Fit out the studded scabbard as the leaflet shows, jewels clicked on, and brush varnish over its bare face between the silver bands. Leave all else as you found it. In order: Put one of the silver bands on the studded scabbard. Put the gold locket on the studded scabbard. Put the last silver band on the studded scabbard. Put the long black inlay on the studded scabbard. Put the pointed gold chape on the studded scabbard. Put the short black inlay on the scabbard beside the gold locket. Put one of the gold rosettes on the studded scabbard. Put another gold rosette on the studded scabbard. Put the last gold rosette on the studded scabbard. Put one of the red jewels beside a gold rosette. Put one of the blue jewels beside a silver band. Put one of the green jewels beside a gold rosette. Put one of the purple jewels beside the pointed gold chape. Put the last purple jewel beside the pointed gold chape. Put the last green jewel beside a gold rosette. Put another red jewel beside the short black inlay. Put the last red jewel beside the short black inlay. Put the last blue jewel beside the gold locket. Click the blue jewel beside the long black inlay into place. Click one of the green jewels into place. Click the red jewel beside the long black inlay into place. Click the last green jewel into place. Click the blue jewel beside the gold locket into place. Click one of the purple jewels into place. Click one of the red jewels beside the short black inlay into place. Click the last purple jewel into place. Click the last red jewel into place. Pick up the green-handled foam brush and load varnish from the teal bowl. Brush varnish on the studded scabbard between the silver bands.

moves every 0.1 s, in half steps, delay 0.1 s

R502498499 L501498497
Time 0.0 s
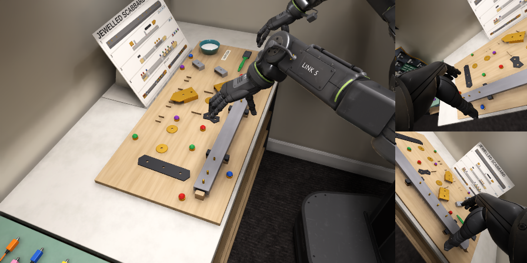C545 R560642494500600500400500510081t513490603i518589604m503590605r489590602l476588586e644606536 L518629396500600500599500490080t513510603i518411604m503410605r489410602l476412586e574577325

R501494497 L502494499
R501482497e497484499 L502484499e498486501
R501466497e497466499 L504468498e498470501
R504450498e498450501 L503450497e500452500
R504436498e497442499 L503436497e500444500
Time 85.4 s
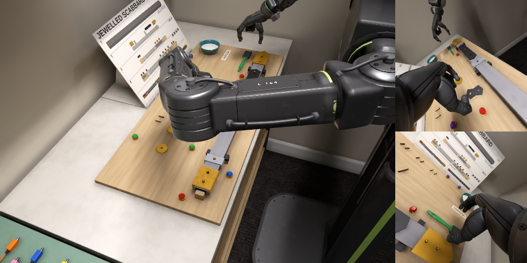C545 R543653525500600499406500535063t513501604i520576605m505577605r492534555l482533550e636583526 L503656441516598491455499411023t513486590i513436592m505463563r491467555l482467550e497590353

L517582517502518499500
L507566502
L501542497
hold
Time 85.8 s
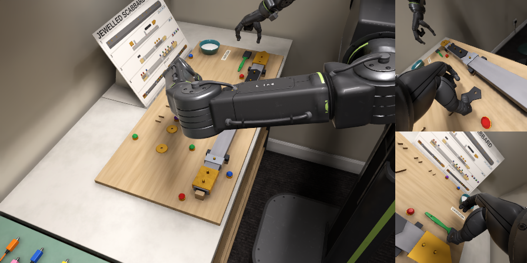C545 R542653525499600499406500535063t513501604i520576605m505577605r492534556l482533550e634583526 L506670445517598490444501417023t513486590i513436592m505463563r491467555l482467550e499601364

L499508498
hold
hold
hold
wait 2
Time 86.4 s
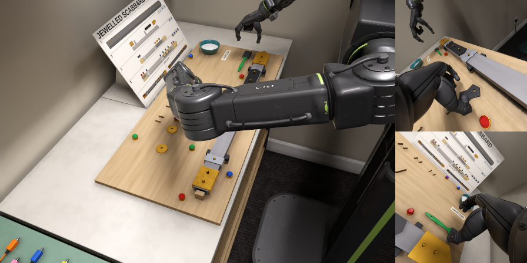C545 R542653525499600499406500535063t513501604i520576605m505577605r492534556l482533550e634583526 L505671445516598490444500417023t513486590i513436592m505463563r491467555l482467550e499602364

hold
L501498497
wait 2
L503510497
L503522497498498501500
L503540497
L501546497
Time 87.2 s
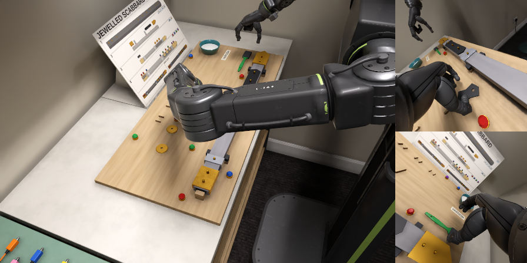C545 R542653525499600499406500535063t513501604i520576605m505577605r492534556l482533550e634583526 L506674445516598489445500417023t513486590i513436592m505463563r491467555l482467550e500603365

L501544497
L501532497t500498500i500503500
L501520497t501496500i501505500e504508509
Lt501496500i501505500
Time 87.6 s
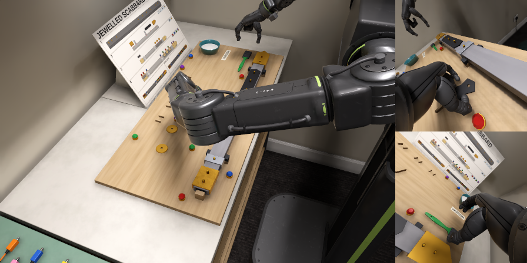C545 R542653525499600499406500535063t513501604i520576605m505577605r492534556l482533550e634583526 L506680445516598489445500416022t513485590i514437592m505463563r491467555l482467550e501607366

Lt501497500i501505500
L502500499t500498500i500505500
Lt500497500i500505500
Lt500497500i500505500
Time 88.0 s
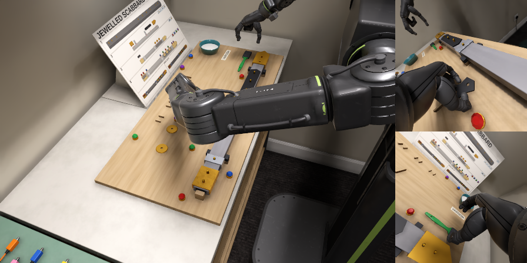C545 R542653525499600499406500535063t513501604i520576605m505577605r492534556l482533550e635584526 L506681445516598489445499416014t514481590i514444592m505463563r491467555l482467550e501607367

Lt501497500i501505500
Lt500500499i500501499
Lt500497499i501504498m500500498r500499499
Lt500494498i501506497m500500497r500500497l500500498
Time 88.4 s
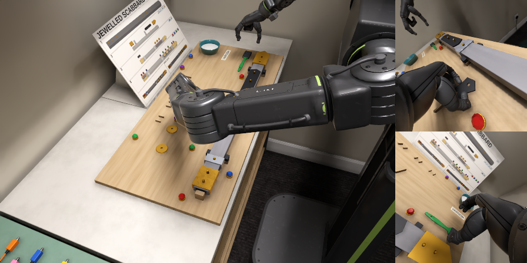C545 R542653525499600499406500535063t513501604i520576605m505577605r492534556l482533550e635584526 L506681445516598489445499416012t514480591i515446592m505463563r491467555l482467550e501607367

Lt500493498i501507497l501500498
Lm500500497r500500498l501500498
L501492497t500494497r500500498l501499498
L501478497m500500497r500500498
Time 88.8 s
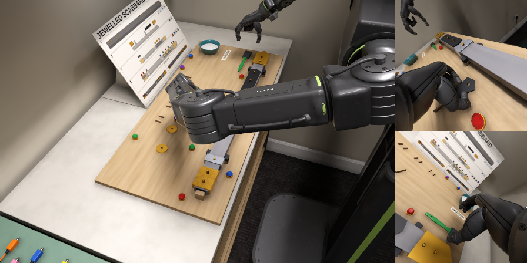C545 R542653525499600499406500535063t513501604i520576605m505577605r492534556l482533550e635584526 L506681445516598489445499416012t514479591i514446592m505463559r491467552l483467547e501607367

L500452494500496500500r500500498l500500498
R501496497 L499422487500492500500
L496414463500476500500m500500497r500500498l500500498e477436436
L492428430500454500500e481430394
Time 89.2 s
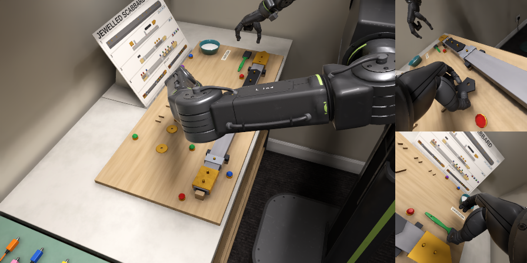C545 R542653525499600499406500535063t513501604i520576605m505577605r492534556l482533550e635583526 L505671443516598490449499414011t514479591i514445592m505463556r492467550l482467545e499600362

R501498497 L488454402502432499500e489430367
L485476384502420499500
L485488377502416499500m500499499r500499499l500499499
L489496376501416497500e529454369
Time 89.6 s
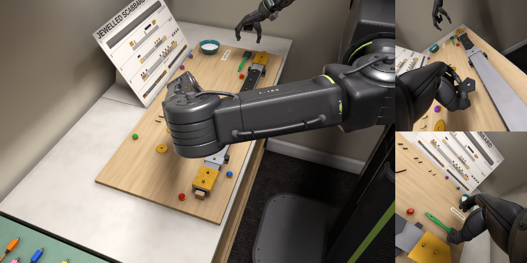C545 R542653525499600499406500535063t513501604i520576605m505577605r492534556l482533550e635583526 L503666429517598496482499402011t514478591i514445592m505463554r492467549l482467544e497591345

L492498379503416497500e548490357
L493498381503414497500e566522350
L490498380504414499500r500499499l500499499
L486498379502412499500
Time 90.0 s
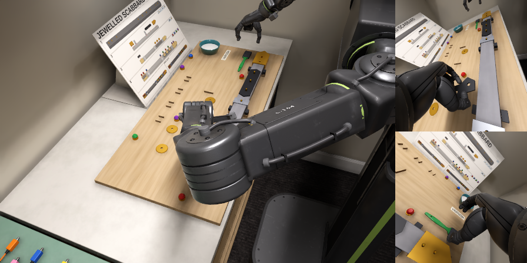C545 R542653525499600499406499535063t513501604i520576605m505577605r492534556l482533550e635583526 L501665409518598506531500405012t514478591i514445592m505462553r492466548l482466543e504587321

L486498379500412500500
L484500380498412501500
L487500387499418503500
L489500399501428502500
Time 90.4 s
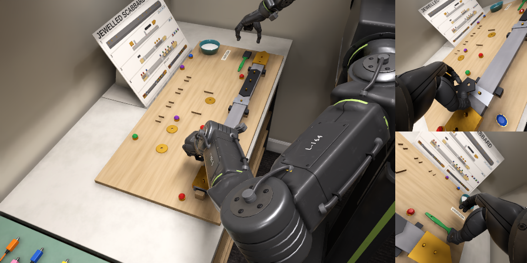C545 R542653525499600499406499535063t513501604i520576605m505577605r492534556l482533550e634583526 L498665387512598515576501436012t514478591i514445592m505462553r492465547l481465542e524592297

L490500418501442502500
L492500441500458500500
L496500463498472501500
L499500481t499496498i501507497r500499500
